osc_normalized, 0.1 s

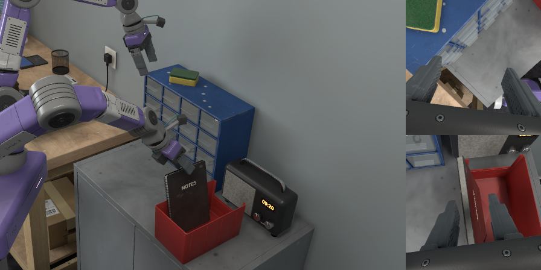R 574 134 1123, 55 29 -78, 67 -71 21, 42. L 417 445 1293, 36 4 -93, -17 -98 -11, 84. Camera 597 -1124 2013, 1 85 -53, 99 4 10

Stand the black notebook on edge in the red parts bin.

[-0.092, -0.046, 0.094, 0.000, 0.000, 0.000, 0.12, 0.000, 0.000, 0.000, 0.000, 0.000, 0.000, -0.79]
